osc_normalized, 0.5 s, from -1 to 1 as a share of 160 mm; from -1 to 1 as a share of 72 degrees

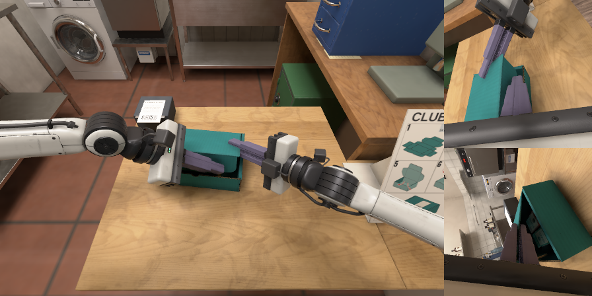R 489 -33 124, 65 69 -33, -47 1 -88, 6. L 418 11 116, 16 -72 -68, -97 2 -26, 0. Base. Head 0 52. Camera 145 0 546, 62 0 -78, 0 -100 0

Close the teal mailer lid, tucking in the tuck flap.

[-0.025, -0.002, -0.067, -0.007, -0.100, -0.007, 1.00, -0.066, 0.001, -0.050, 0.000, 0.000, 0.000, 1.00, 0.000, 0.000, 0.000, 0.000, 0.000]
